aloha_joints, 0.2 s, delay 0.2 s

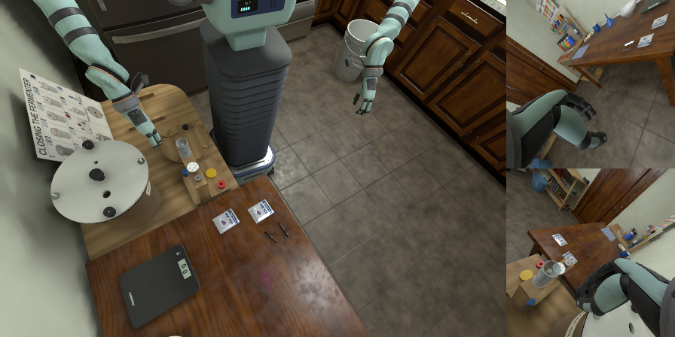R joints 18 116 -52 123 89 -13 18, 341 -438 268, -1 0 -100, 97 26 -1, 20, tips 13 22 104, 18 55 105, 4 54 105. L joints 62 86 -87 125 49 -44 78, 411 288 223, 0 0 -100, -97 26 0, 32, tips 13 -17 104, 17 -61 105, 3 -62 105. Torso joints 356. Base. Camera 788 -346 868, -38 23 -90, 38 92 7
[1.084, 1.506, -1.527, 2.183, 0.858, -0.776, 1.364, 0.40, 0.013, -0.017, 0.104, 0.017, -0.061, 0.105, 0.003, -0.062, 0.105, 0.314, 2.032, -0.907, 2.139, 1.556, -0.236, 0.313, 0.24, 0.013, 0.022, 0.104, 0.018, 0.055, 0.105, 0.004, 0.054, 0.105, 0.356, 0.000, 0.000, 0.000]

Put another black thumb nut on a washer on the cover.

[1.084, 1.507, -1.527, 2.185, 0.858, -0.777, 1.364, 0.41, 0.013, -0.016, 0.104, 0.017, -0.061, 0.105, 0.003, -0.062, 0.105, 0.480, 1.946, -0.974, 1.870, 2.510, -0.522, -0.698, 0.06, 0.014, 0.036, 0.100, 0.017, 0.047, 0.103, 0.004, 0.049, 0.103, 0.356, 0.000, 0.000, -0.001]
